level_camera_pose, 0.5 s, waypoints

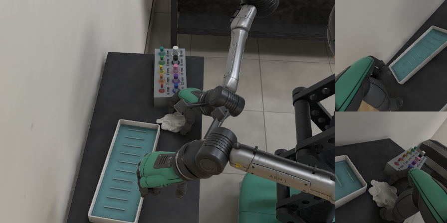R 31 941 798, -28 96 0, -34 -10 94, 57, tips 15 11 125, 23 83 125, 6 83 125, -10 40 66, -22 39 59. L -13 804 503, 0 100 1, 94 0 -34, 39, tips 15 -9 124, 15 -84 126, 7 -43 74, -10 -40 66, -21 -39 60. Base. Camera 960, 0 75 66, 100 0 0
R508735450472596500466490594057t500500500i500500500m500500500r500500500l500500500 L497701376500600501594500466039t500500500i500500500m500500500r500500500l500500500 B500500500

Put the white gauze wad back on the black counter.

R508732449472596500466490594058t500499500r500499499l501500499 Li499499500r500500499
